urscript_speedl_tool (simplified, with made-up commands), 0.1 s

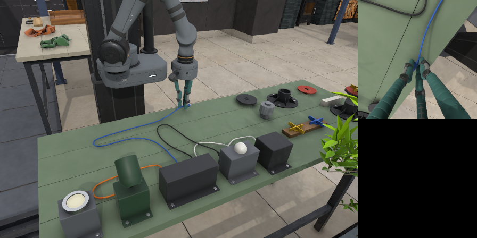R 39 530 921, 1 100 0, -99 1 -15, 18. Base. Camera 1391, 2 55 84, 100 -4 0

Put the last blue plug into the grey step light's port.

speedl(in_tool([0.083, 0.042, -0.168, 0.03, 0.06, 0.36]), a=5)
rq_move(255)
set_base([0.000, 0.000, 0.00])
